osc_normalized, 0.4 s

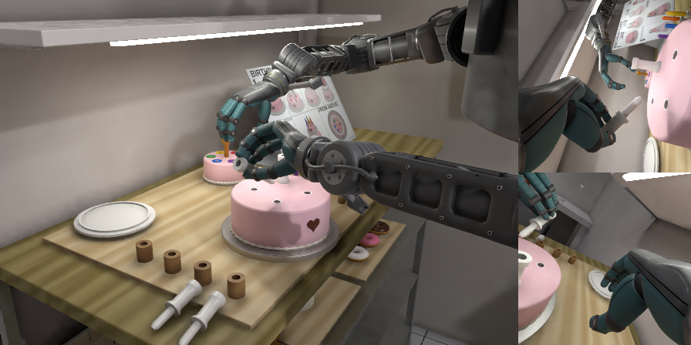R 534 -99 1016, 26 23 -94, 73 60 35, 50, tips 15 15 125, 21 79 126, 4 80 125, -12 80 122. L 505 127 1035, 80 -34 -50, 4 86 -51, 14, tips 16 -31 124, 21 -61 125, 4 -59 125, -12 -55 121. Base. Camera 467 855 1288, 3 -94 -34, -100 -3 0

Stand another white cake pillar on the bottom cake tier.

[0.000, 0.000, 0.000, 0.000, 0.000, 0.000, -0.04, 0.000, 0.000, 0.000, 0.000, 0.000, 0.000, 0.000, 0.000, 0.000, 0.000, 0.000, 0.000, -0.252, -0.161, 0.060, 0.116, -0.465, -0.378, 1.00, -0.011, 0.033, 0.012, 0.002, -0.016, 0.008, -0.001, -0.007, 0.006, -0.003, -0.005, 0.006, 0.000, 0.000, 0.000]
